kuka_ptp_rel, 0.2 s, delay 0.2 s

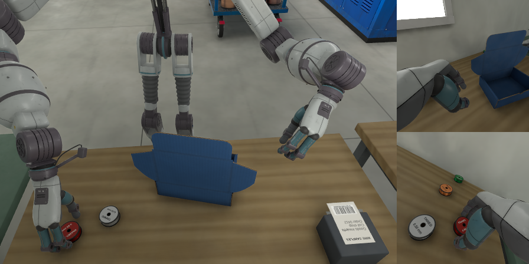R joints 80 27 -96 65 51 -39 56, 876 -97 828, -1 10 -100, 100 8 0, 66, tips 22 15 153, 30 101 155, 6 101 155. L joints 19 39 17 94 69 -76 -6, 631 494 965, 2 -46 -89, -99 9 -7, 27, tips 21 -34 153, 30 -82 154, 6 -82 154. Torso joints 553. Base. Camera 1181 303 1542, -71 -8 -70, -10 99 -1

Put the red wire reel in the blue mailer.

R: GRIP(51.5)
R: SET_thumb({thumb_x 0.1, thumb_y 3.0, thumb_z 0.0})
R: SET_index({index_x 0.0, index_y -3.4, index_z 0.0})
R: SET_middle({middle_x 0.0, middle_y -3.4, middle_z 0.0})
